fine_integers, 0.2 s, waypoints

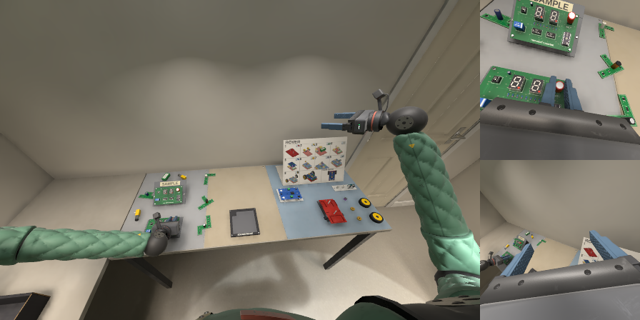R 676 -433 532, 74 58 -34, 61 -79 -1, 110. L 598 293 47, 81 -1 -58, -1 -100 0, 16. Base. Camera 145 -9 840, 74 -8 -67, -11 -99 0
67573,-43271,53205,-21822,-7380,-15191,11000,59787,29261,4741,27889,-221,14346,1622,0,0,0

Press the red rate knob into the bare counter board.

67509,-43280,53200,-21814,-7375,-15194,11000,59820,29246,4907,27876,-233,14367,0,-10,7,4
